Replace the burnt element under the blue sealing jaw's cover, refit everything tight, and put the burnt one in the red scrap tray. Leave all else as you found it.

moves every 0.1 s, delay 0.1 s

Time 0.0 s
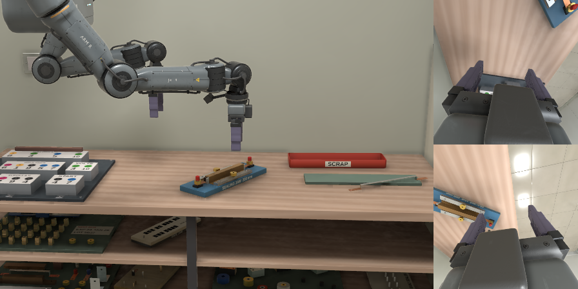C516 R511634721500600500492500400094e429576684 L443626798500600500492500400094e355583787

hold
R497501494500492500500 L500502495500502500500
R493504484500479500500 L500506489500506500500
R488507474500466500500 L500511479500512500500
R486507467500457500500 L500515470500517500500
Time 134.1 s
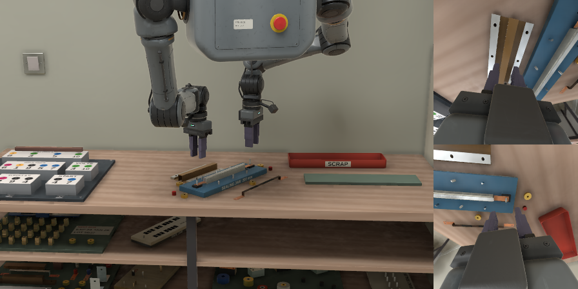C516 R527656800500600500544500590040e594561784 L479665795500600499577499436029e461603708

hold
hold
L500511500
L499523500
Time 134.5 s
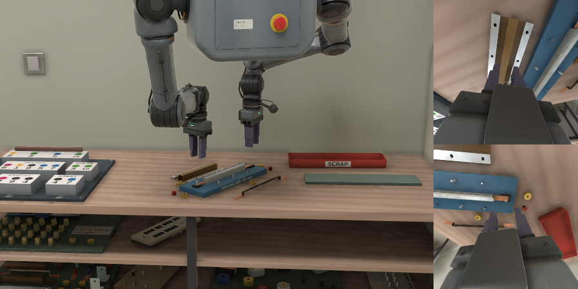C516 R527656800500600500543500590040e594561784 L479665795500600500577500436029e461603708

L499529500501500500500
L500529500
L500522500
L500513500
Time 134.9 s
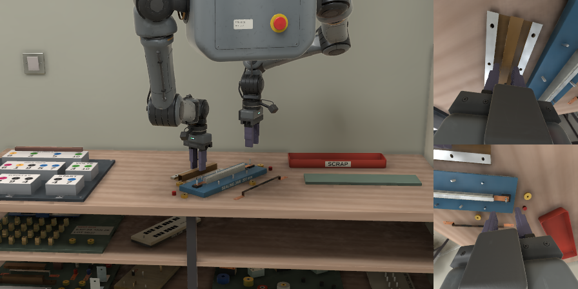C516 R527656800500600500543500590040e594561784 L479678795500600500577500436029e459603709

L500505500
hold
hold
L500500500500500500471
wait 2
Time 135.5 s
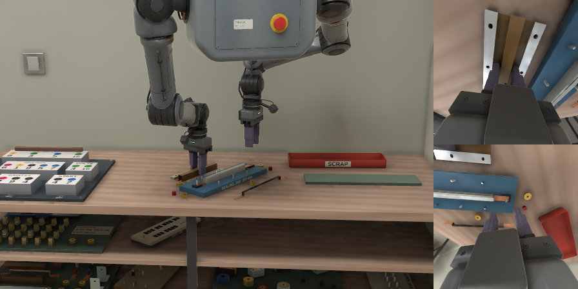C516 R527656800500600500543500590040e594561784 L479680795500600500577500436029e459603710

hold
hold
hold
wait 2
L500492500
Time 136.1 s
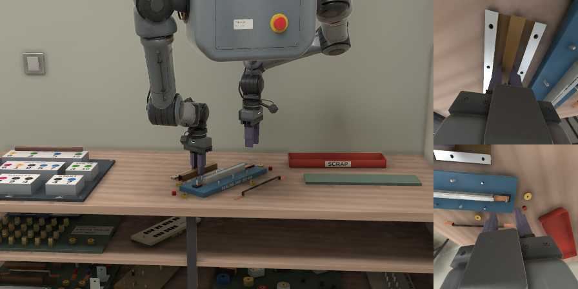C516 R527656800500600500543500590040e594561784 L479680795500600500577500436019e459603710

L501483499
L506478496
L512477490
L518480485
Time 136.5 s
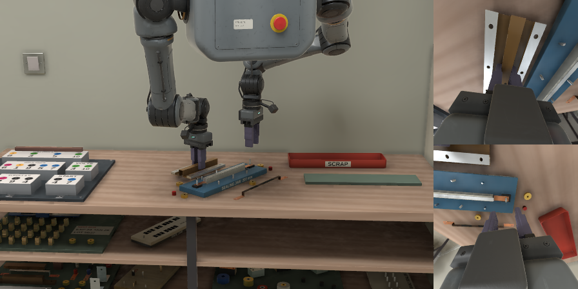C516 R527656800500600500543500590040e594561784 L480674794500600500577500436019e460604708

L521485482
L522490481
L523493480499501500500
L524495480
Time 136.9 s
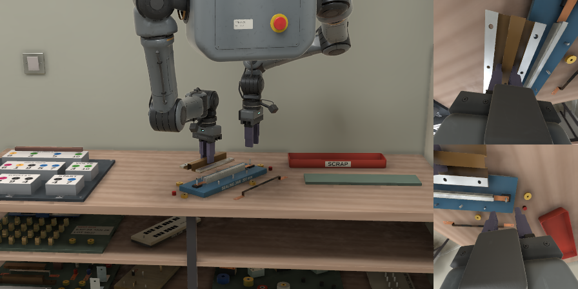C516 R527656800500600500543500590040e594561784 L489667787500600500577500436019e461605701

L524496480
L523498481
L520499483
L513502489
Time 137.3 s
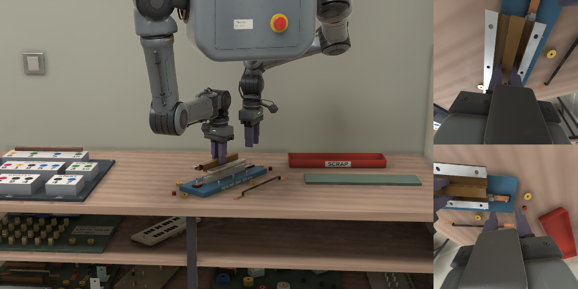C516 R527656800500600500543500590040e594561784 L499665778500600500576500436019e462606696

L506505495
L502504498
hold
hold
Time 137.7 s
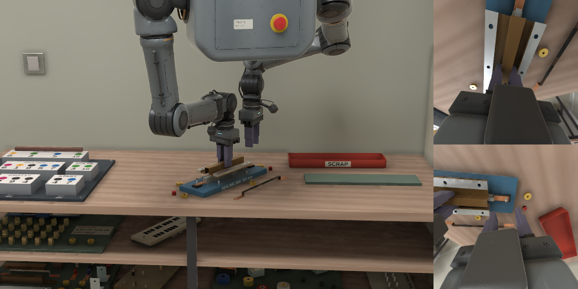C516 R527656800500600500543500590040e594561784 L503667775500600499576500435019e462607694

hold
hold
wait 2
L499504501
L499508501501501500500
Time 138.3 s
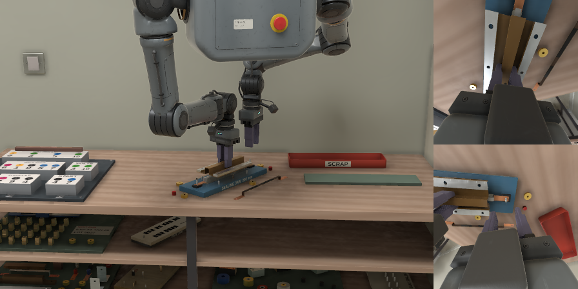C516 R527656800500600500543500590040e594561784 L503667775500600500576500435019e462607694

L499509500
L499508499
L500507500
L500506500
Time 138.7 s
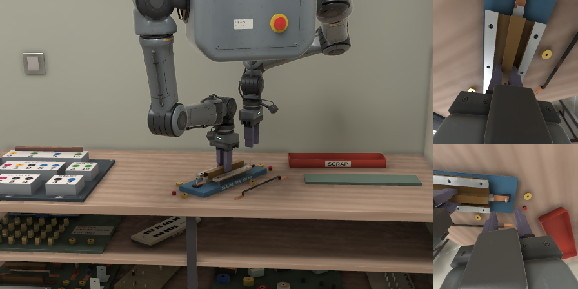C516 R527656800500600500543500590040e594561784 L502671775500600500576500435019e462607694

L500504500
L500501500
hold
hold
L500501500
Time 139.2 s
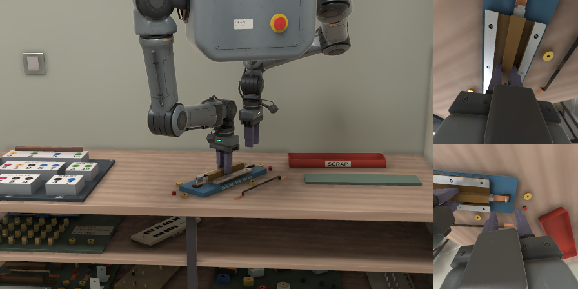C516 R527656800500600500543500590040e594561784 L502673775500600500576500435019e462607695

L500503500
L500504500
L500504500500500500510
hold
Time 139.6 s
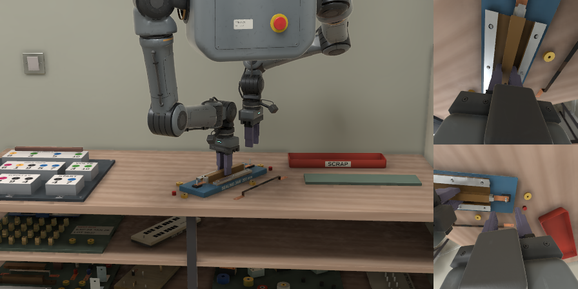C516 R527656800500600500543500590040e594561784 L502674775500600500576500435019e462607695

hold
hold
hold
hold
R504501507500485500496 L500488500
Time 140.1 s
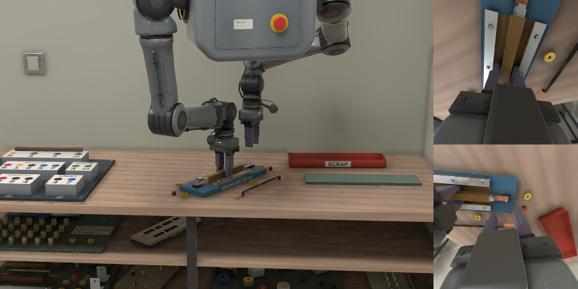C516 R527656800500600500543500590040e594561784 L502675775500600500576500435029e462606695

R508501514500470500500 L496478499500498500507
R510502517500464500500 L481481496500492500500
R509505516500462500500 L463490492500486500500
R508509516500461500500e497490505 L454497488499483500500
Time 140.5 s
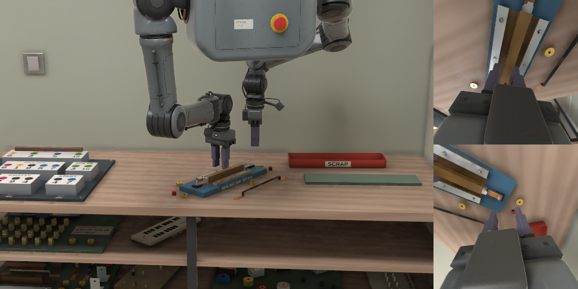C516 R530657806500600500501500600039e594558785 L497667774500600501581500441034e461607692

R509513516500461500500e495491505 L453499488499482500500
R510518517500463500500 L453501489500481501500
R509524515500466500500 L453505489500481501500
R506526510500476500500 L458509490500483500500
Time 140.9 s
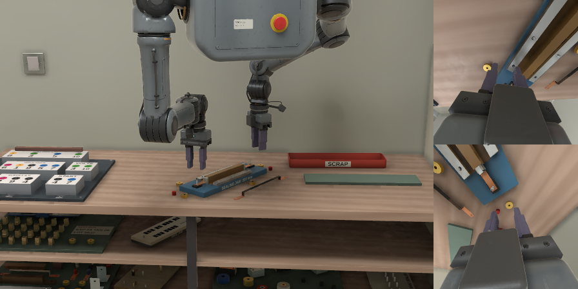C516 R535664813500600500447500585036e592555787 L476667769500600500594500466036e456608681

R503524505500487500500 L467512491500487500500
R502517502 L481513495500493501500
R500510500501498500500 L493511499
R500505501 L500506501
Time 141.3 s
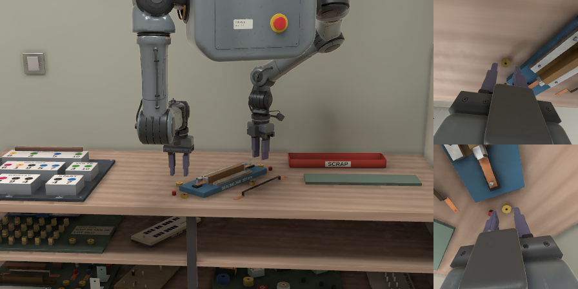C516 R536673815500600500433500574036e588558787 L464673766500600500598500482036e455608676

R500502500500500500500 L501502500500500500500
hold
hold
hold
Re503503498
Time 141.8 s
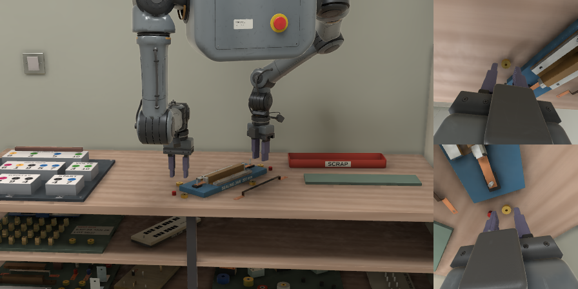C516 R536674815500600500432500574036e587559786 L464673766500600500598500482036e455608676

Re506512493
Re508519488
Re508522486
Re505522486
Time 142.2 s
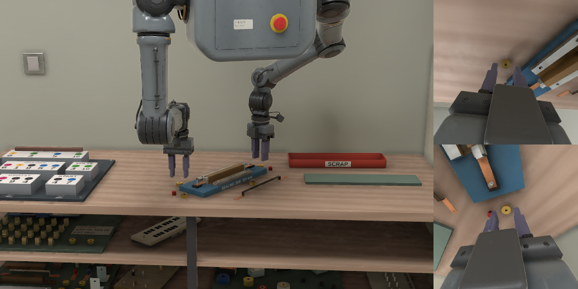C516 R535674815500600500432500574036e589564784 L464673766500600500598500482036e455608676

R500500500e504521485
Re503520484
Re502520484
Re500520484
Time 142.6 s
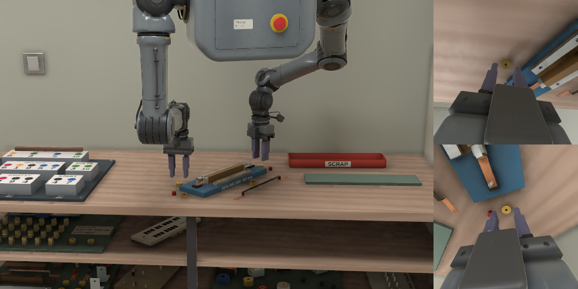C516 R536673815500600500432500574036e591573777 L464673766500600500598500482036e455608676

Re498520483
Re497519482
R499500500e495519482
Re494518482
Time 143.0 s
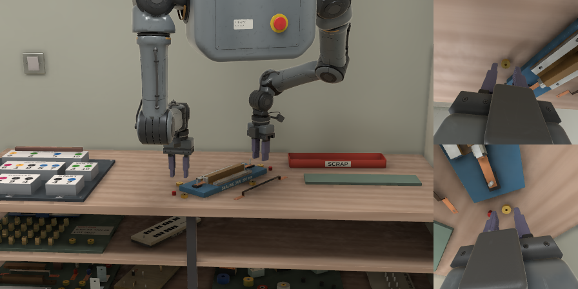C516 R536673815500600500432500574036e589584768 L464673766500600500598500482036e455608676

Re493517482
Re492517481
Re491516480
Re490515480
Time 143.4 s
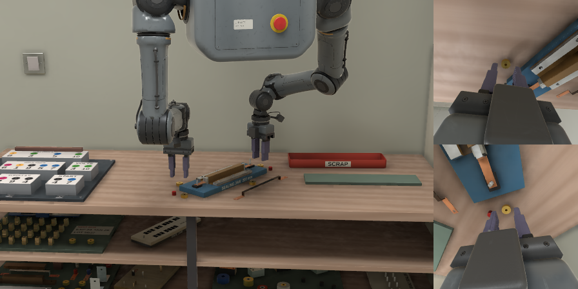C516 R536673815500600500432500574036e587590762 L464673766500600500598500482036e455608676

R500499502501500500500e486519474
Re480525465
Re484518472
R500500501e488512479
